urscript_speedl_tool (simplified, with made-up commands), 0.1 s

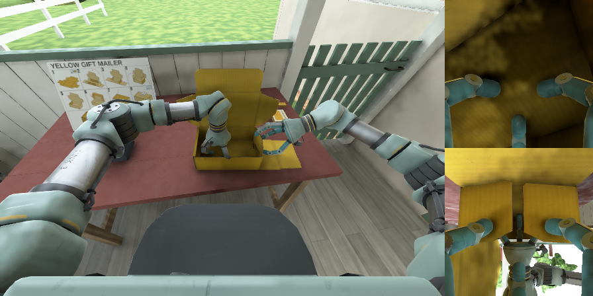R 159 429 414, -85 53 1, -27 -43 -86, 71, tips 0 -44 146, 38 22 147, -37 22 146. L -13 510 415, 2 100 1, -100 2 -1, 47, tips 0 31 132, 27 -16 132, -28 -16 133. Base. Head 0 49. Camera 512, 0 75 66, 100 0 0

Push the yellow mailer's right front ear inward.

right: speedl(in_tool([-0.037, 0.034, 0.074, 0.17, -0.11, 0.13]), a=5)
right: rq_move(126)
right: set_thumb([0.000, 0.000, 0.000])
right: set_index([0.000, 0.000, 0.000])
right: set_middle([0.000, 0.000, 0.000])
left: speedl(in_tool([0.000, 0.000, 0.000, 0.00, 0.00, 0.00]), a=5)
left: rq_move(166)
left: set_thumb([0.000, 0.000, 0.000])
left: set_index([0.000, 0.000, 0.000])
left: set_middle([0.000, 0.000, 0.000])
set_base([0.000, 0.000, 0.00])
set_head([0.00, 0.00])
